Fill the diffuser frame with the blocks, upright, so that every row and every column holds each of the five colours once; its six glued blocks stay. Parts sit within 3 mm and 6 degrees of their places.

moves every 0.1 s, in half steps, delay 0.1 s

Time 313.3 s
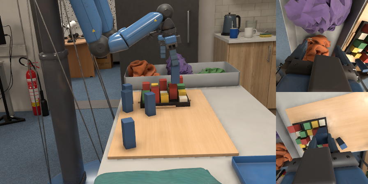C518 R537565543517598499494500400037e455537531 L534575646500600500495500400094e458538637

R500510500
hold
hold
hold
hold
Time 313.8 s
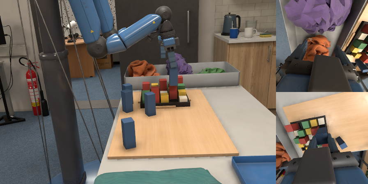C518 R536567543517599499494500400037e453538530 L535575646500600500495500400094e458538637

hold
R498498501
hold
hold
hold
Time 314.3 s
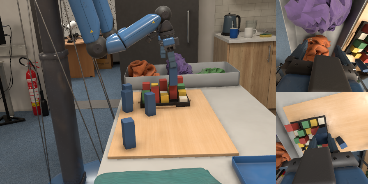C518 R536567543517599499494500400037e453538530 L534575646500600500495500400094e458538637

hold
R500538500
R501576502
R500588500
R500584500
R498564501
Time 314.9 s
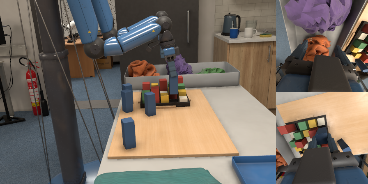C518 R536580543517599499494500400037e450538529 L534575646500600500495500400094e458538637

R498540501
R498520501
hold
hold
R499500498500500500518
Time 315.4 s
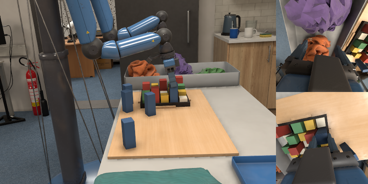C518 R536590543517598499494500400037e448538529 L534575646500600500495500400094e458538637

hold
hold
hold
hold
hold
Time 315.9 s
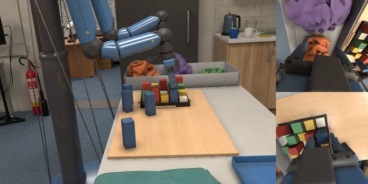C518 R536590543517598499494500400055e448539529 L534575646500600500495500400094e458538637

R500494500
R495466494500498500500
R489440481
R473450451500494500500
R454472420500490500500
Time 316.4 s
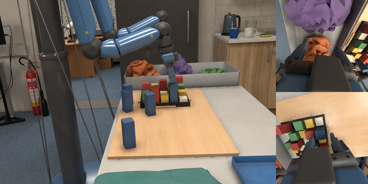C518 R535582540518598499496500400055e447539529 L535575646500600500495500400094e458538637

R445488404500490500500
R444496403498490501500
R445502404498490501500
R446504404498490501500
R446504404500488500500
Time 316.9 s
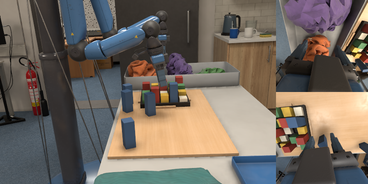C518 R521579516518598501505500400055e434539527 L534575646500600500495500400094e458538637

R445506404498488501500
R445508404498490501500
R444508403498490501500
R444508403498490501500
R446508404498490501500
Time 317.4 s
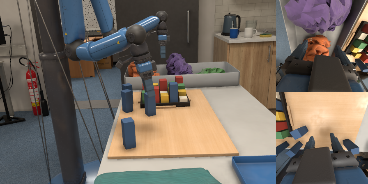C518 R504581487518598503517500401055e430539530 L534575646500600500495500400094e458538637

R446508404499488503500
R446506402499488503500
R446506402498490501500
R447508405498490501500
R456506424498492501500
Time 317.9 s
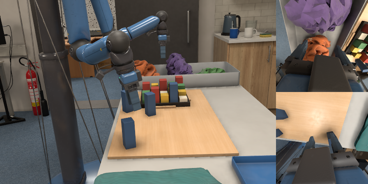C518 R491583463517598505526500403055e436539525 L535575646500600500495500400094e458538637

R468506446498494501500
R485510472
R496512491
R500510500
hold
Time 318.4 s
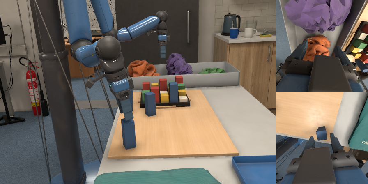C518 R484585450517598505531500405055e439539518 L534575646500600500495500400094e458538637

hold
hold
hold
hold
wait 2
R500510500
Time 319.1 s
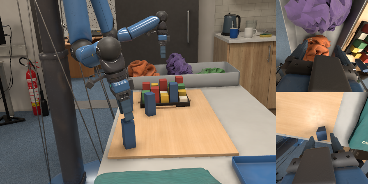C518 R484586450517598505531500405055e439539518 L534575646500600500495500400094e458538637

R500524500
R500536500
R500542500
R498528501
hold
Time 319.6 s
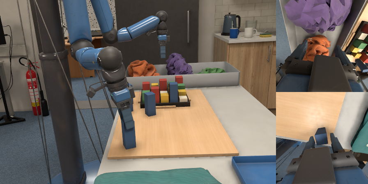C518 R484594450517598505531500405055e439539519 L534575646500600500495500400094e458538637

R500500500
hold
R500498500500500500460
R500498500500500500460
R500500500500500500460
R500500500
R500500500500500500460
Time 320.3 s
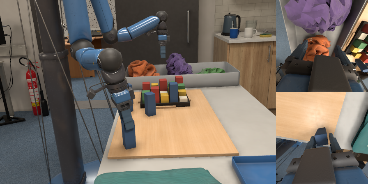C518 R484594450517598505531500405041e439539519 L534575646500600500495500400094e458538637

R500498500500500500490
R500492500500500500490
R502464504500500500490
R506432513500502500500
R513418538500504500500
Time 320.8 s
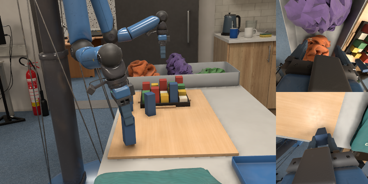C518 R484589451517598505530500405037e439539519 L534575646500600500495500400094e458538637

R524420562500506500500
R533436580502508499500
R536452591502508499500
R538464597502508499500
R539472599502510499500
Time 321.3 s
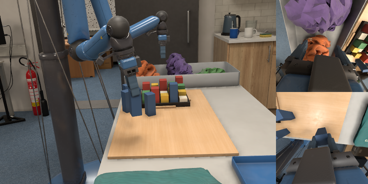C518 R492571471517599503524499403037e435539526 L534575646500600500495500400094e458538637

R540478600502510499500
R541484602502510499500
R542488604502510499500
R542490604502510499500
R542492604502510499500
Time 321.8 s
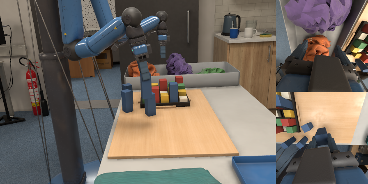C518 R503566499517599501514499401037e428539530 L534575646500600500495500400094e458538637

R542494604502510499500
R542494604504510498500
R542494604504510498500
R542494604502510499500
R542494604503510501500
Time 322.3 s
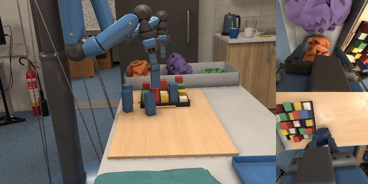C518 R515564527518598500504499400037e431539527 L534575646500600500495500400094e458538637

R542494604503510501500
R540494600502508499500
R531494581502506499500
R522496556502506499500
R511506528
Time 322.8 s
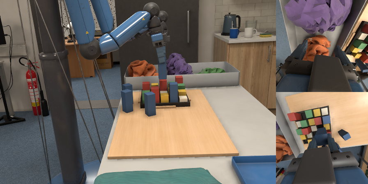C518 R525562552517598499495500400037e445539530 L535575646500600500495500400094e458538637

R502512508
R500508500
hold
hold
hold
R499530498
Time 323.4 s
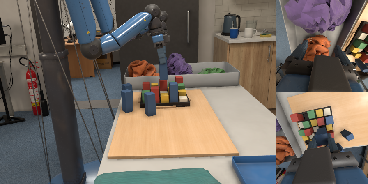C518 R526564554518598499494500400037e446539531 L534575646500600500495500400094e458538637

R498562496
R497572499
R500570500
R499572498
R500568500
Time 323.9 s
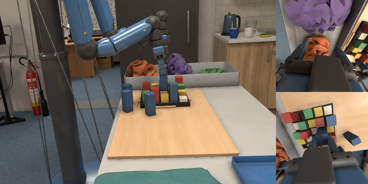C518 R525579554517598499494500400037e442539529 L534575646500600500495500400094e458538637

R498554501
R498536501
R498516501
hold
hold
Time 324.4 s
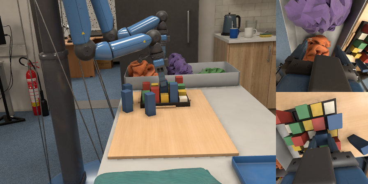C518 R525592554518598499494500400037e440539528 L535575646500600500495500400094e458538637

hold
R500500500501500502518
hold
hold
hold
hold
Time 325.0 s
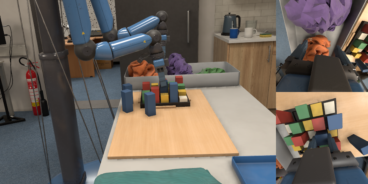C518 R526592554517598499494500400044e440539528 L534575646500600500495500400094e458538637

hold
R499494498
R498466496499498498500
R492440488499496498500
R477454455499486494500
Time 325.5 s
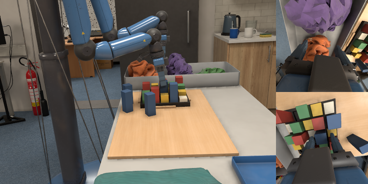C518 R525589554518598499495500400055e440539528 L535575646500600500495500400094e458538637

R459482422499472489500
R449496405501468488500
R448500403501468488500
R449504405500468487500
R452504412501468488500
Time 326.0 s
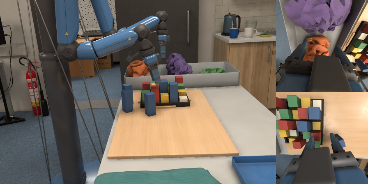C518 R515583534526596506519501402055e421538526 L534575646500600500495500400094e458538637

R464502431502476490500
R477504455501484493500
R490510478
R497514493
R499510498
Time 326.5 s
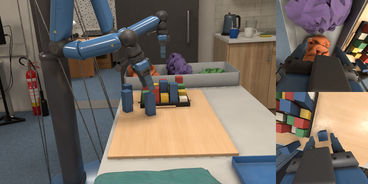C518 R506584518532594513538500407055e412536534 L534575646500600500495500400094e458538637

hold
R500500500
hold
R500502500
R500510500
R500522500
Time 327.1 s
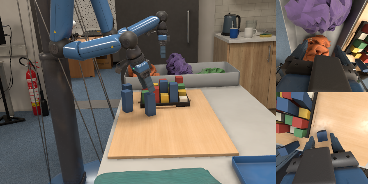C518 R506585517532594513538500407055e412536534 L534575646500600500495500400094e458538637

R500536500
R498542501
R498528501
hold
hold
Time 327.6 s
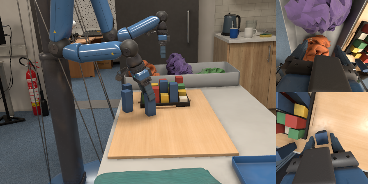C518 R506594517532594513538500407055e411536534 L534575646500600500495500400094e458538637

hold
R500500500500500500460
R500500500500500500460
R500498500500500500460
R500498500500500500460
R500500500500500500490
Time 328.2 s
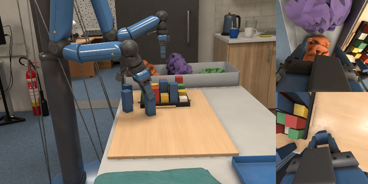C518 R506594518532594513538500407038e411536534 L534575646500600500495500400094e458538637

R500500500500500500490
R500474500500500500490
R502432504
R502404514500504500500
R504396527500508500500
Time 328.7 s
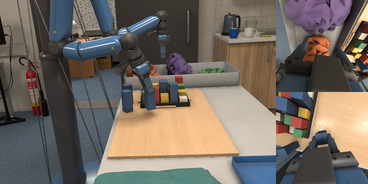C518 R506584518532594512537500407037e411536534 L534575646500600500495500400094e458538637

R508404547500512500500
R514420568500516500500
R518444586502522499500
R519468599503526501500
R520484605503526501500
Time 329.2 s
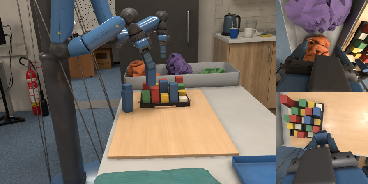C518 R510563536534594507521499402037e415537526 L534575646500600500495500400094e458538637

R521494607502526499500
R520498605500526500500
R519500602500526500500
R513504576502520499500
R505510535
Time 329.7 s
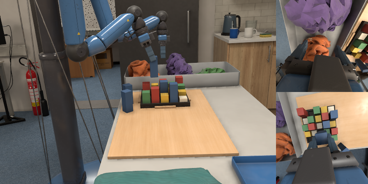C518 R515562564534594498497499400037e432539525 L535575646500600500495500400094e458538637

R500510509
hold
R499500498
hold
hold
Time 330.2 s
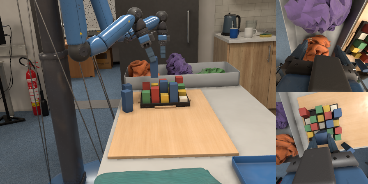C518 R515564566534594498495500400037e434539526 L534575646500600500495500400094e458538637

hold
hold
hold
R500498500
hold
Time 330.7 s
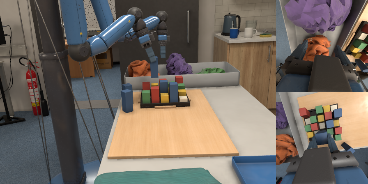C518 R515564566534594498495500400037e434539526 L534575646500600500495500400094e458538637

hold
R498532501
R498562501
R497572499
R497572499
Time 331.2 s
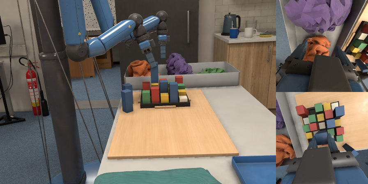C518 R515573566534594498495500400037e432539525 L535575646500600500495500400094e458538637

R500570500
R500568500
R498554501
R498536501
R500516500
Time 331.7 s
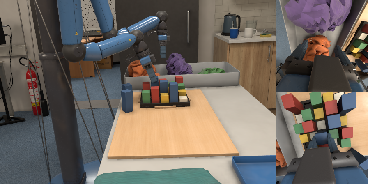C518 R515590566534594498495500400037e429539523 L535575646500600500495500400094e458538637

R500504500
hold
hold
R500500500500500500518
hold
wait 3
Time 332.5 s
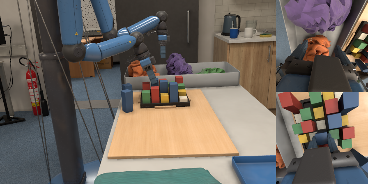C518 R515592566534594498495500400037e429539523 L534575646500600500495500400094e458538637

hold
hold
hold
R495480498500498500500
R485446496501494502500
R464436490501486506500
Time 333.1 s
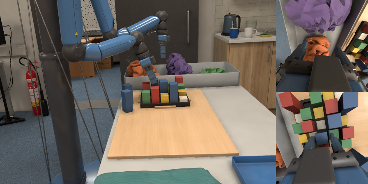C518 R515590566534594498495500400055e428539522 L534575646500600500495500400094e458538637

R439456482498474510500
R423480476499466512500
R418500474499464512500
R418510474497464512500
R418514476497464512500
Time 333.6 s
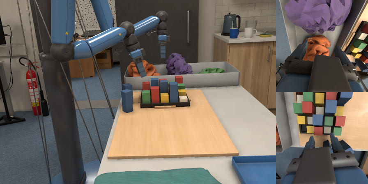C518 R500580562527596505517500401055e417537515 L534575646500600500495500400094e458538637

R428514478496470511500
R443512482497476508500
R464512488498484505500
R485514496
R497512499
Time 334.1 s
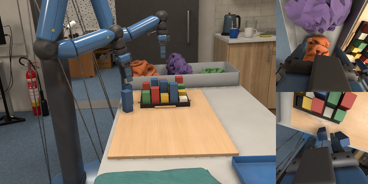C518 R481584556516598508545500411055e405532507 L534575646500600500495500400094e458538637

hold
R500502500
hold
hold
R500510500
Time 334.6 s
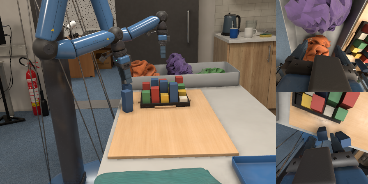C518 R480586556516598508545500411055e405532507 L534575646500600500495500400094e458538637

R500522500
R500536500
R500542500
R500528500
hold
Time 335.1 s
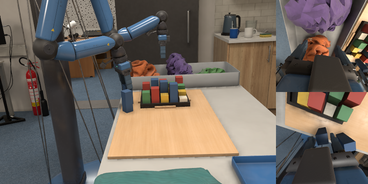C518 R480594556515599508545500411055e405532507 L534575646500600500495500400094e458538637

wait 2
R500500500500500500460
R500500500500500500460
R500498500500500500460
hold
R500500500500500500460
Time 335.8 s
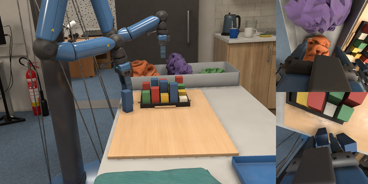C518 R480594556516598508545500411042e405532507 L534575646500600500495500400094e458538637

R500500500500500500490
R500494500500500500490
R501460502500500500490
R504422505500502500500
R511404515500508500500
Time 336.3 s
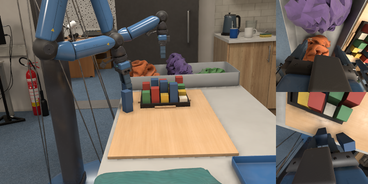C518 R481590556516598508545500411037e405532507 L534575646500600500495500400094e458538637

R520402528498512501500
R536418549498520501500
R553440566500530500500
R560466578500536500500
R563490583500536500500
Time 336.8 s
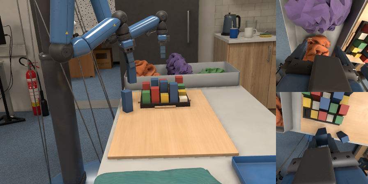C518 R488567566517598505530500404037e421538515 L534574646500600500495500400094e458538637

R563510583502536499500
R558526577502534499500
R542540558502526499500
R525548535502516499500
R511538515
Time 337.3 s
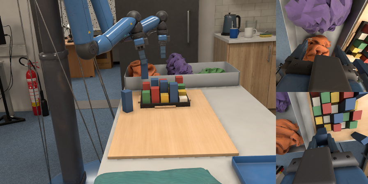C518 R504572587517599499498499400037e441539533 L535575646500600500495500400094e458538637

R503522501
hold
hold
R498500501
hold
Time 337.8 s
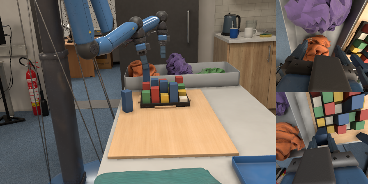C518 R506578589517598499495500400037e441539534 L534575646500600500495500400094e458538637

hold
hold
R499498498
hold
hold
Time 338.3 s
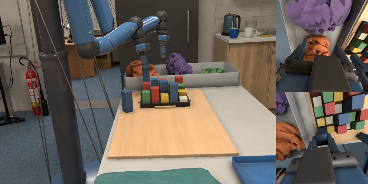C518 R506578589517598499495500400037e441539534 L534575646500600500495500400094e458538637

hold
R500520500
R500542500
R499548498
R499546498
R500540500
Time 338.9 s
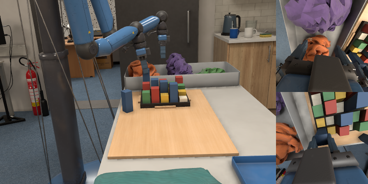C518 R506585589517599499495500400037e440539533 L534575646500600500495500400094e458538637

R499532503
R497520499
R500504500
hold
hold
R500502500500500500518
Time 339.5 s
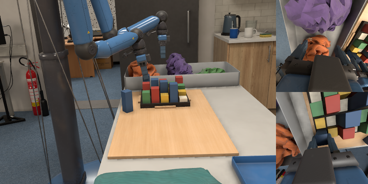C518 R505592589517598499495500400037e440539532 L534575646500600500495500400094e458538637

hold
hold
hold
hold
hold
R497476495
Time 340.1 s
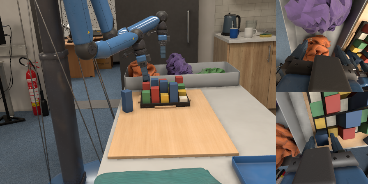C518 R506592589517598499495500400055e440539532 L534575646500600500495500400094e458538637

R495438489500498500500
R484436466500488504500
R467468429499476507500
R457494403498468510500
R454502396498466510500
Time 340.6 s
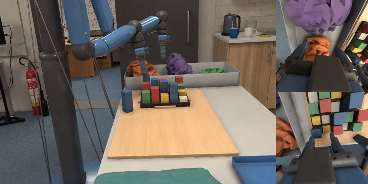C518 R502582580515599501505500400055e435539527 L535575646500600500495500400094e458538637

R454504396497466508500
R455506398497466508500
R453508398495466509500
R453508398495466509500
R455508399495468509500
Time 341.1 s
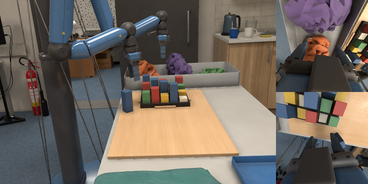C518 R489583552506600503537500407055e414537517 L534575646500600500495500400094e458538637

R459508402494468507500
R468510427494476505500
R485514467
R497512493
R502506499
